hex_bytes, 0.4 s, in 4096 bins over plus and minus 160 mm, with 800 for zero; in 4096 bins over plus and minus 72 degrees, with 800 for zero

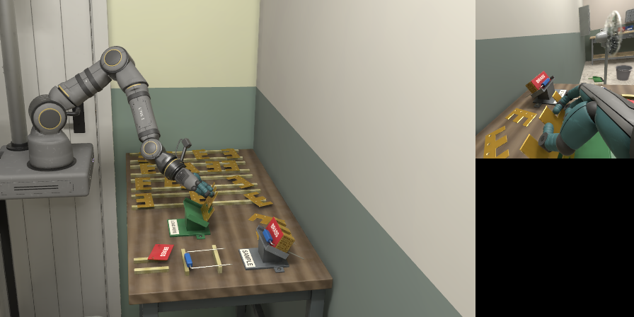R -46 672 1478, 81 57 14, 19 -2 -98, 10, tips 15 22 92, 15 53 91, 5 37 53. Base. Camera 1626, 1 36 93, 100 -3 0

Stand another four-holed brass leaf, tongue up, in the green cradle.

6B18008607F4801807FFF800800800800800800800800800800800800
